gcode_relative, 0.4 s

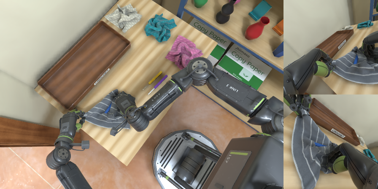R 543 6 15, 4 -1 -100, 94 -34 4, 12, tips 15 35 123, 21 61 125, 4 63 125, -13 61 121, -27 63 110. L 650 152 70, 0 -40 -92, -77 59 -26, 0, tips 16 -44 122, 21 -57 125, 4 -54 124, -12 -52 122, -27 -54 109. Base. Camera 375 97 933, 14 -21 -97, -81 -59 1

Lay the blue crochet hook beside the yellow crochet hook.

T1 G91 G1 X-2.1 Y-1.4 Z-0.4 A0.0 B0.0 C0.0 S18.3
T1 M100 (thumb) 0.4 -2.5 0.4
